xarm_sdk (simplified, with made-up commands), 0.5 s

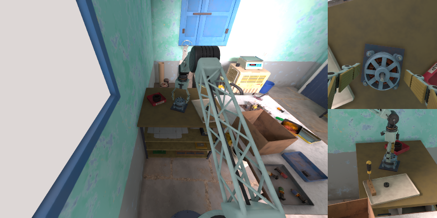R 1060 49 97, 0 0 -100, 39 92 0, 133. Base. Camera 64 211 837, 75 1 -66, 1 -100 0
arm.set_servo_cartesian([1060.4, 48.9, 96.7, 179.9, 0.2, 157.1])
arm.set_gripper_position(644)
base.move(0.0, 0.0, 0.0)

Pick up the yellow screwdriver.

arm.set_servo_cartesian([1060.6, 48.9, 123.0, 179.9, 0.2, 157.1])
base.move(0.0, -0.1, 0.0)
